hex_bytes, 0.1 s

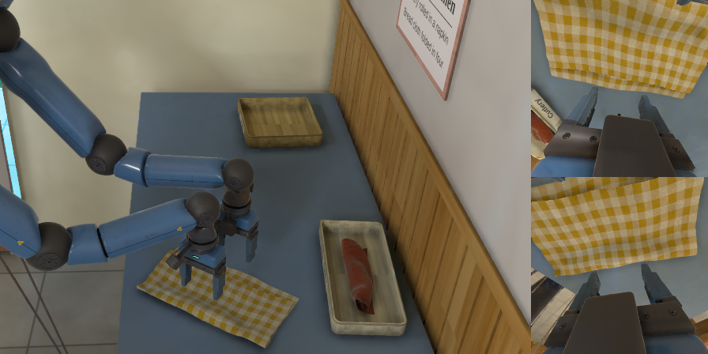R -77 1108 1150, 0 100 1, 88 0 -47, 75. L -6 1107 1280, 1 100 0, -88 1 47, 75. Base. Camera 1201, 4 57 82, 100 -6 0

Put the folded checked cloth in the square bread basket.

80080080080080080032680080080080080080034D80F7FF802
